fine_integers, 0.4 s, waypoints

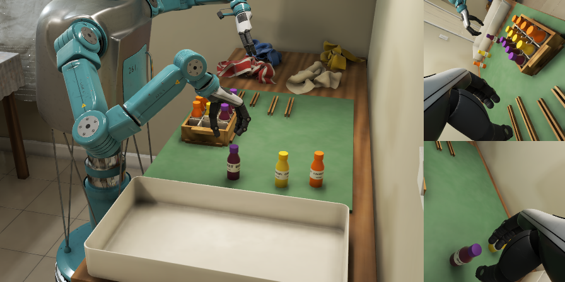R 507 -267 965, 3 -6 -100, 82 57 -1, 42, tips 15 18 124, 21 75 126, 4 76 126. L 460 332 1004, 37 2 -93, -20 98 -6, 42, tips 15 -18 125, 21 -76 125, 4 -75 125. Base. Camera 764 -1460 1560, -22 86 -46, 97 24 0
50677,-26747,96532,14297,27370,-616,4191,1528,1827,12448,2106,7487,12571,420,7551,12556,46047,33170,100373,-2997,27450,-352,4246,1476,-1807,12465,2084,-7560,12548,447,-7545,12548,0,0,0

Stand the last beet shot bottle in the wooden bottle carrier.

52127,-24723,94143,13248,28414,-19,4230,1542,1802,12449,2101,7506,12594,416,7590,12515,46028,33132,100390,-2994,27448,-364,4313,1477,-1816,12466,2079,-7560,12601,450,-7550,12544,-3,-11,-3
